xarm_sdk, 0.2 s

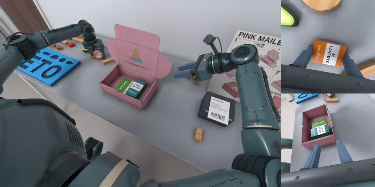R 527 -215 940, 2 79 -61, 100 -7 -5, 40. L 624 339 775, 16 5 -99, 31 -95 0, 71. Base. Camera 114 -257 1303, 53 29 -80, 46 -89 -1
right.set_servo_cartesian([527.1, -215.3, 940.3, -175.2, -52.5, 82.3])
right.set_gripper_position(309)
left.set_servo_cartesian([623.7, 339.2, 774.6, 179.9, -9.8, 18.3])
left.set_gripper_position(546)
base.move(0.0, 0.0, 0.0)

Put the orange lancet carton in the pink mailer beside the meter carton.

right.set_servo_cartesian([545.0, -206.6, 950.1, -176.7, -53.8, 85.3])
left.set_servo_cartesian([623.5, 339.1, 774.7, 179.9, -9.9, 18.3])
left.set_gripper_position(515)
base.move(-0.1, 0.0, 0.0)
